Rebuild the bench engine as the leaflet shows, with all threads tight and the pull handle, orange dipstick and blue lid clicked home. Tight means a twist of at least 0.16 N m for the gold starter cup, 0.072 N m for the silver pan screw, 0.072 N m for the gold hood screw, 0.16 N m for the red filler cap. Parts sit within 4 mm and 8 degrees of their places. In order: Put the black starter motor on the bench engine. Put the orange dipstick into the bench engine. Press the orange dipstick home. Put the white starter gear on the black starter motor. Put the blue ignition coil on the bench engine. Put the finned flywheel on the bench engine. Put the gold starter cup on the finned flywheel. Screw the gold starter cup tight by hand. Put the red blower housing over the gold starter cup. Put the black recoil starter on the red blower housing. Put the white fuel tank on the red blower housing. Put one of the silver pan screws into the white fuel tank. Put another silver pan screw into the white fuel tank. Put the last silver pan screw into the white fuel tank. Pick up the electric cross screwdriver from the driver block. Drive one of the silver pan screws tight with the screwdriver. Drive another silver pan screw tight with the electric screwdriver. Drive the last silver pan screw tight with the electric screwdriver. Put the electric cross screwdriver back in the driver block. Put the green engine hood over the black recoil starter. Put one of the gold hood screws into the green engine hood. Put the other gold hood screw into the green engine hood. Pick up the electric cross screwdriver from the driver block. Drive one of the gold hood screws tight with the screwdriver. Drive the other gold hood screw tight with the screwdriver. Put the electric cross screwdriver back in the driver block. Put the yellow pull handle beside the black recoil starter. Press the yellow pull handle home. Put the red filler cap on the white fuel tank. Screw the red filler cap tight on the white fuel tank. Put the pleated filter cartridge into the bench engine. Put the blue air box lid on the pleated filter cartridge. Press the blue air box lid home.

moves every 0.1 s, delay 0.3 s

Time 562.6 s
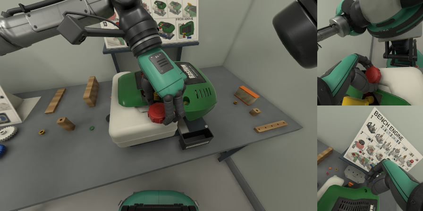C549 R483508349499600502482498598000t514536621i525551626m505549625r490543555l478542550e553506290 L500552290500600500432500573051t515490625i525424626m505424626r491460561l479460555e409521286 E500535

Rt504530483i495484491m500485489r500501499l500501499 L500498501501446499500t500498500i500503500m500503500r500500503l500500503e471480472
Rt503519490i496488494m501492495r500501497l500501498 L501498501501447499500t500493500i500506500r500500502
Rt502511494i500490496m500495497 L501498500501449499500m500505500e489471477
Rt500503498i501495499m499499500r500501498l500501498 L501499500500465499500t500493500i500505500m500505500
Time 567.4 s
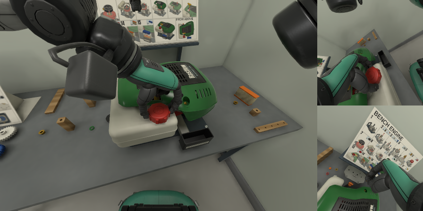C549 R483508349499600502482498598000t516544619i523548624m508547624r490542557l478542552e553506290 L500552292500600500406500466050t515491624i524427626m506425626r491460566l479461559e394507270 E500535

Rr500500501l501499501 L500500499500515500500l501499498
Rt500497501i499500500m501501500r500499504l501498503 L500501498500530500500r500500497l500500498
Rt502516494i497491496m500492495r500498504l501498504 L500501498499543501500m500511497r500500497l500500498
Rt504530486i495484492m499484490l501499502 L500501499499549501500e519520524
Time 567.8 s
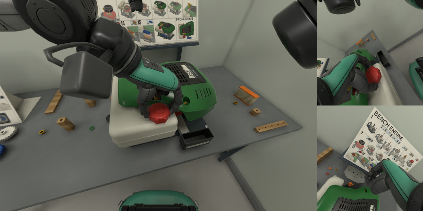C549 R483508349499600502482498598000t515538621i525551626m505550625r490543555l478542550e553506290 L500552291500600500404500472048t515489624i524427625m506426626r490460562l479461556e394507270 E500535

Rt505532483i495484491m498484489r500500499l500501500 L499501499500550500500r500499497l500499498
Rt504523488i497486493m499489493r500501497l500501498 L499501499500550500500
Rt503515492i503488495m499493496 L499501499500545500500e531509522
Rt501506497i502493498m498497499r500501498l500501498 L499501500500527500500t499481497r500499498l500499498
